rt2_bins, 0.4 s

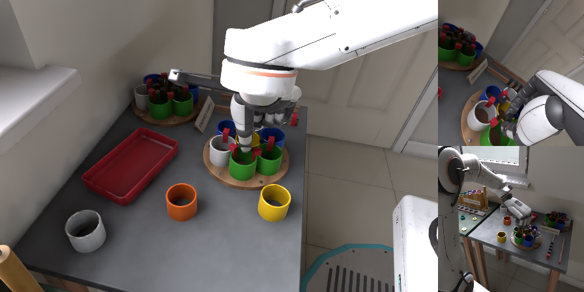R 537 1 80, 0 -6 -100, 9 -99 6, 0, tips 22 51 176, 24 81 178, 10 64 90, -15 61 80, -31 59 73. Base. Camera 432 476 493, 25 -70 -67, -93 -37 5

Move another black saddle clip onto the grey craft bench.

0 130 121 147 128 128 128 255 129 128 128 128 128 128 128 128 127 128 128 128 128 128 128 128 128 128
